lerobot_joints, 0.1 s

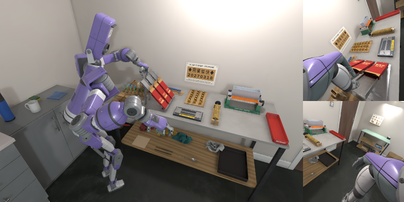R joints 133 136 -79 105 89 -80 13, 176 -617 321, 18 19 -97, 76 -65 1, 88, tips 15 -5 124, 24 98 126, 6 98 125, -10 40 66. L joints 107 33 -72 123 58 -98 76, 458 32 310, 0 0 -100, -99 12 0, 5, tips 15 -32 124, 16 -61 125, 6 -44 74, -10 -40 66. Torso joints 471. Base. Camera -164 -1110 881, 44 72 -54, 85 -52 -1
{"right_j1.pos": 133.3, "right_j2.pos": 135.7, "right_j3.pos": -79.0, "right_j4.pos": 105.4, "right_j5.pos": 88.5, "right_j6.pos": -80.3, "right_j7.pos": 12.8, "right_grip.pos": 92, "right_thumb_x.pos": 15.1, "right_thumb_y.pos": -4.7, "right_thumb_z.pos": 124.3, "right_index_x.pos": 23.8, "right_index_y.pos": 98.0, "right_index_z.pos": 125.6, "right_middle_x.pos": 6.2, "right_middle_y.pos": 98.4, "right_middle_z.pos": 125.3, "right_ring_x.pos": -10.0, "right_ring_y.pos": 39.9, "right_ring_z.pos": 65.6, "left_j1.pos": 106.7, "left_j2.pos": 32.7, "left_j3.pos": -71.8, "left_j4.pos": 123.0, "left_j5.pos": 58.1, "left_j6.pos": -98.1, "left_j7.pos": 75.6, "left_grip.pos": 6, "left_thumb_x.pos": 14.7, "left_thumb_y.pos": -32.1, "left_thumb_z.pos": 124.2, "left_index_x.pos": 15.7, "left_index_y.pos": -61.2, "left_index_z.pos": 125.3, "left_middle_x.pos": 6.2, "left_middle_y.pos": -43.8, "left_middle_z.pos": 74.4, "left_ring_x.pos": -10.0, "left_ring_y.pos": -40.2, "left_ring_z.pos": 66.0, "t1.pos": 470.5, "forward.pos": 0.0, "left.pos": 0.0, "turn_left.pos": 0.0}

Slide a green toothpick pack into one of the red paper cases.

{"right_j1.pos": 133.3, "right_j2.pos": 135.8, "right_j3.pos": -79.0, "right_j4.pos": 105.5, "right_j5.pos": 88.5, "right_j6.pos": -80.3, "right_j7.pos": 12.9, "right_grip.pos": 92, "right_thumb_x.pos": 15.2, "right_thumb_y.pos": -4.9, "right_thumb_z.pos": 124.3, "right_index_x.pos": 23.7, "right_index_y.pos": 98.6, "right_index_z.pos": 125.6, "right_middle_x.pos": 6.2, "right_middle_y.pos": 98.6, "right_middle_z.pos": 125.3, "right_ring_x.pos": -10.0, "right_ring_y.pos": 40.0, "right_ring_z.pos": 65.5, "left_j1.pos": 103.2, "left_j2.pos": 47.1, "left_j3.pos": -70.3, "left_j4.pos": 129.4, "left_j5.pos": 61.2, "left_j6.pos": -88.4, "left_j7.pos": 63.2, "left_grip.pos": 6, "left_thumb_x.pos": 14.6, "left_thumb_y.pos": -32.0, "left_thumb_z.pos": 124.2, "left_index_x.pos": 15.3, "left_index_y.pos": -61.3, "left_index_z.pos": 125.5, "left_middle_x.pos": 6.1, "left_middle_y.pos": -43.6, "left_middle_z.pos": 74.1, "left_ring_x.pos": -10.1, "left_ring_y.pos": -40.3, "left_ring_z.pos": 65.6, "t1.pos": 470.6, "forward.pos": 0.0, "left.pos": 0.0, "turn_left.pos": 0.0}
